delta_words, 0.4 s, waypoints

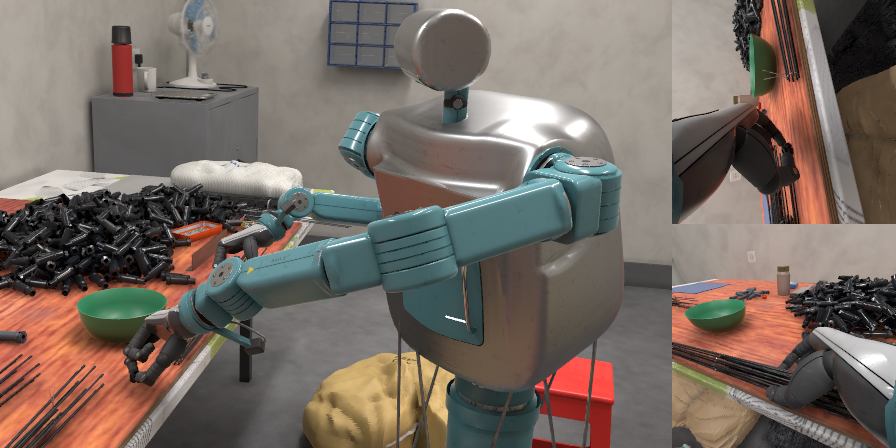R -190 533 1485, -8 75 -66, -99 0 12, 15, tips 15 24 124, 16 61 124, 6 46 62. L -279 531 1051, -56 75 -36, 56 2 -83, 6, tips 17 -31 107, 18 -60 108, 6 -44 67. Camera 553, 1 26 97, 100 -4 0

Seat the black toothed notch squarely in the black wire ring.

R right 1 down 4 tipnear 1 cw 1 close 15t502513497i501496499m500499500 L right 7 up 11 away 7 tipaway 12 ccw 5 tipright 9 close 3t500498499i500503499m500500500
